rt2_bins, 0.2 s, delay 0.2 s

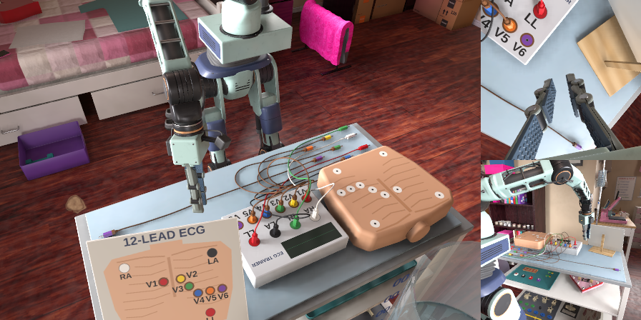R 591 -381 171, 27 -5 -96, 80 -54 26, 21. Base. Camera 1157 -542 860, -65 31 -69, 43 90 0

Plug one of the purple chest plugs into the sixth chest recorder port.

0 116 114 125 102 140 139 217 128 128 128
